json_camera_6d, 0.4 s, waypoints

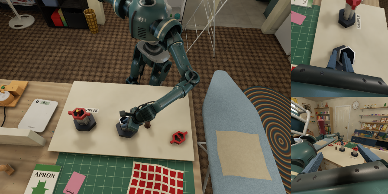R -351 -633 961, 42 82 -39, -86 22 -45, 110. L -111 142 878, -58 35 73, 19 -82 54, 18. Base. Camera 980, 2 -55 -84
{"right": {"position": [-0.351, -0.633, 0.961], "rotation": [0.283, -0.523, -0.804, -0.864, 0.225, -0.451], "gripper": 0.110}, "left": {"position": [-0.111, 0.142, 0.878], "rotation": [-0.792, -0.451, -0.411, 0.186, -0.820, 0.541], "gripper": 0.018}, "base": [0.000, 0.000, 0.000]}

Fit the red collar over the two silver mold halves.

{"right": {"position": [-0.351, -0.633, 0.961], "rotation": [0.284, -0.523, -0.804, -0.864, 0.224, -0.451], "gripper": 0.110}, "left": {"position": [-0.092, 0.122, 0.828], "rotation": [-0.806, -0.374, -0.459, 0.074, -0.832, 0.549], "gripper": 0.023}, "base": [-0.001, 0.000, 0.000]}
